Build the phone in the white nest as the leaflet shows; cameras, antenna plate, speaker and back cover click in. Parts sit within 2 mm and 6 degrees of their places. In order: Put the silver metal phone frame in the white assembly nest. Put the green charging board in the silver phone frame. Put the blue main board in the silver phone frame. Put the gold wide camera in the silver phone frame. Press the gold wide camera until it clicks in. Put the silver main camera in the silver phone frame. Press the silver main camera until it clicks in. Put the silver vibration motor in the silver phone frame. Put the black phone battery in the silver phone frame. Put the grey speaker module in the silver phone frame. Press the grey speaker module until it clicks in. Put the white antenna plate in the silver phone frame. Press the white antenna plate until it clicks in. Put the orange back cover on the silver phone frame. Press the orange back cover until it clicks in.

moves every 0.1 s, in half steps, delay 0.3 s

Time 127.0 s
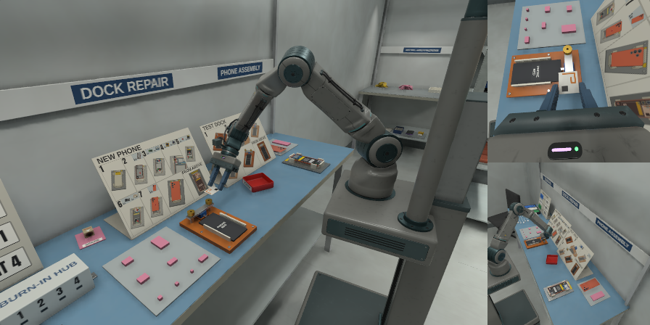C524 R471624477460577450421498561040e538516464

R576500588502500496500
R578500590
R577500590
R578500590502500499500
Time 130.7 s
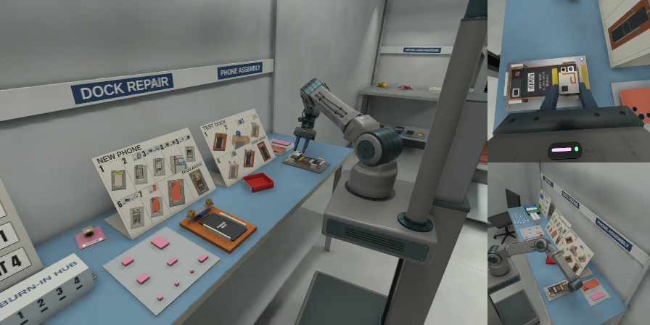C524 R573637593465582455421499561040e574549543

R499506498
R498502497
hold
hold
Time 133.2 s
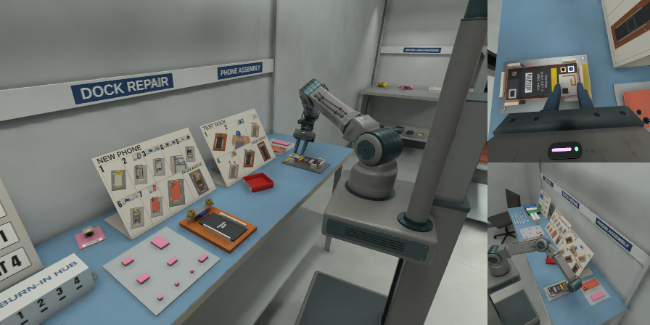C524 R572640592466583456420499561016e573550543

R503510500
R501512502
hold
R500506500
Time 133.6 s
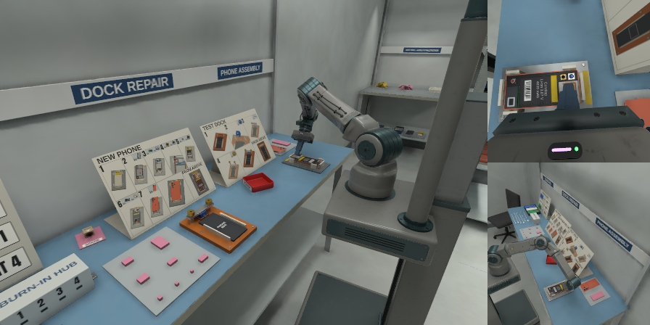C524 R569641589465583456420499561000e570548541

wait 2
R500514500
R501522502
R501524502
hold
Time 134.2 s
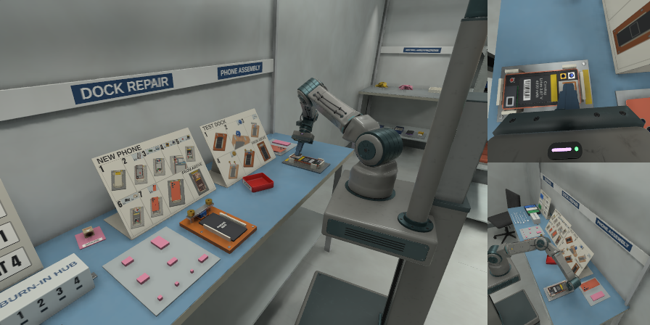C524 R569641589465583456420499560000e571549542

hold
R500512500
R500506500
R500504500
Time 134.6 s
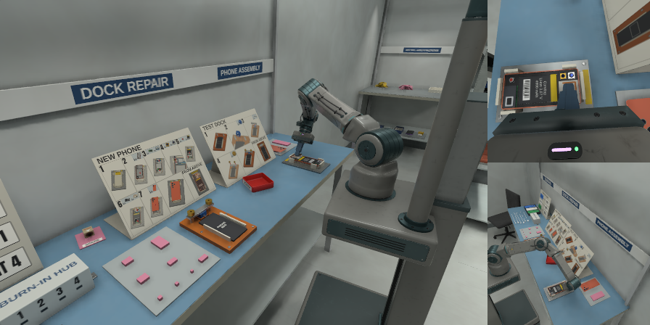C524 R569642589465582455420499560000e571550542

hold
hold
R496478505502502499500
R491456511500506500500
R483454520501520502500e500480493
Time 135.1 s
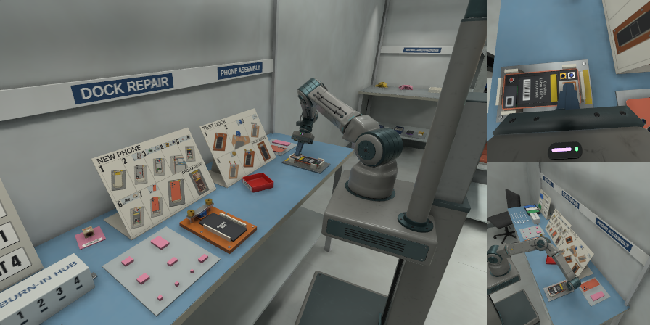C524 R569641589465583455420499560000e571549542

R478476528500532503500
R473494534500540503500
R471498538500540503500
R469500540500542503500
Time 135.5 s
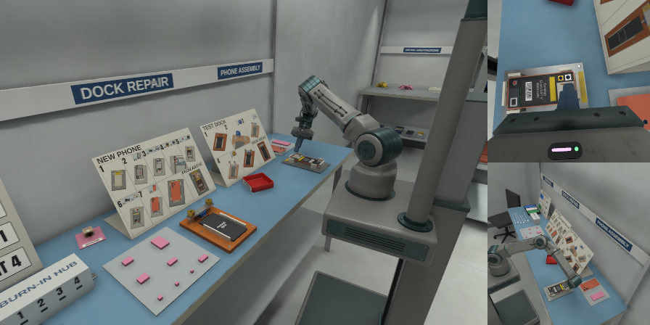C524 R568635591463583458424499565000e571546541

R469500542500542503540
R471500541500542503540
R471500541501540504540
R471500541501540504540
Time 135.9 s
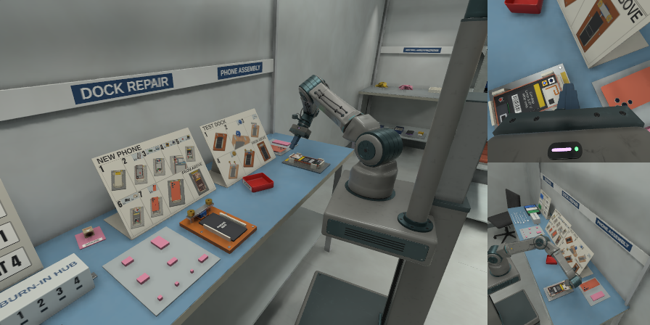C524 R562634599451582469445498583000e572546541

R471500541500540503540
R471498541501542502522
R471498541501542502500
R473498542500542503500
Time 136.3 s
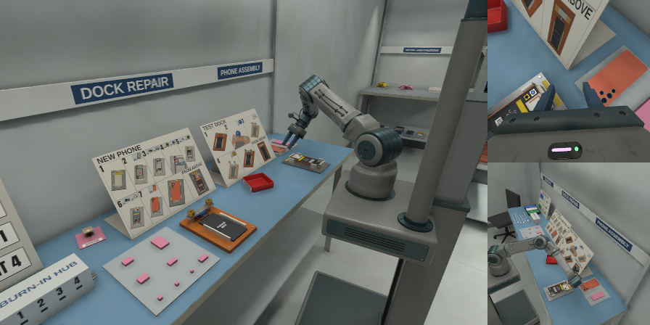C524 R556634607442580484470497595067e572546541

R475500543500540503500
R473500542501540504500
R473500542502540503500
R473500542501540502500
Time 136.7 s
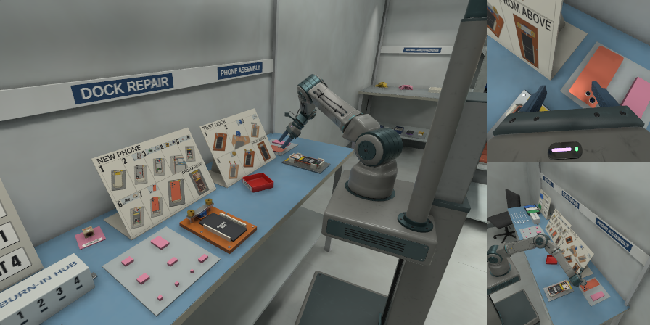C524 R550634615439579501499498600089e570545539

R475500540500540503500
R477502539500542503500
R481504539500542503500
R480512534501536502500
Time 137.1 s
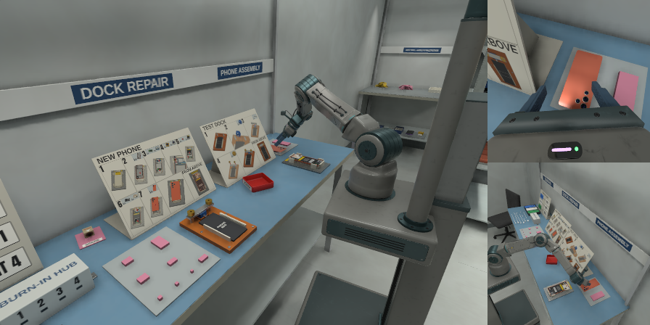C524 R545634624440578518527498596089e567545538

R484520529501530502500
R487532519501518502500
R493538510
R498528504
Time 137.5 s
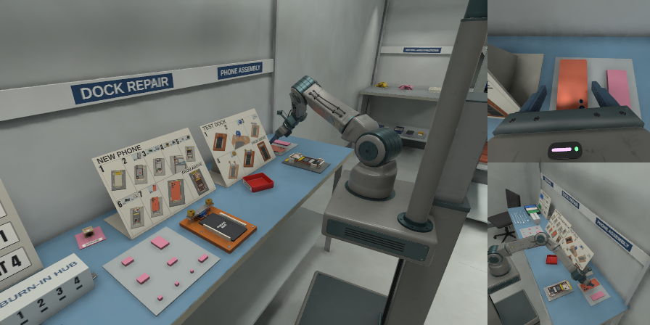C524 R540635631445577534552499585089e563546536

hold
hold
hold
R500500500
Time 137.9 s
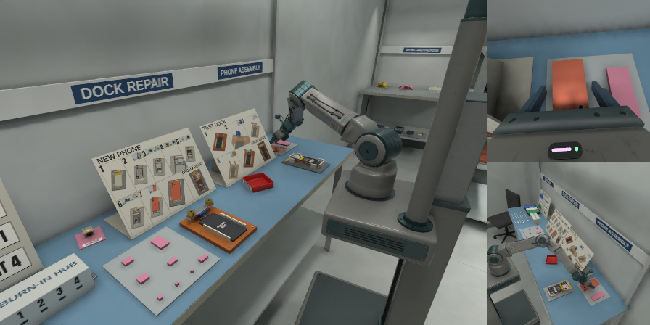C524 R539641634448576538559500581089e561551537

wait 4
R502508499
R502516499
R501518502
R500512500
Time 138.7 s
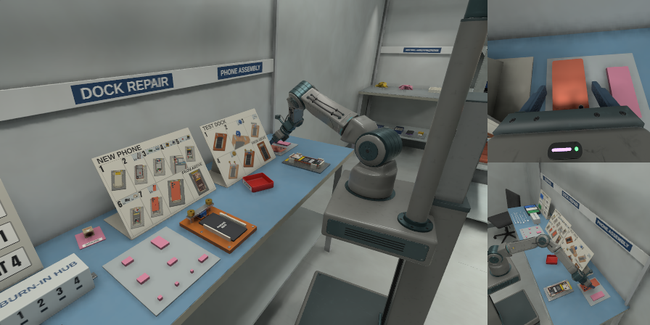C524 R539641634448576539559499581089e561551537

R500506500
hold
hold
hold
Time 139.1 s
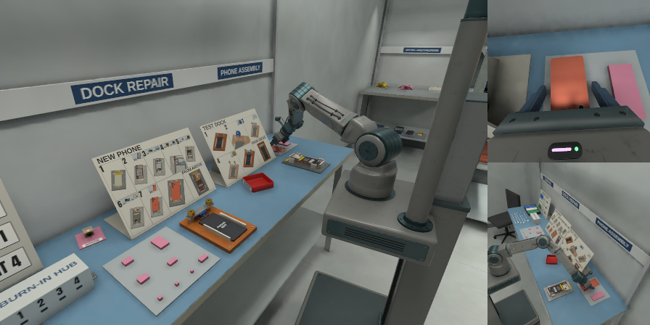C524 R539644634448576538559499581089e561553538

R500500500500500500460
R500500500500500500460
R500500500500500500460
R500500500500500500490
R500500500500500500490
R500500500500500500490
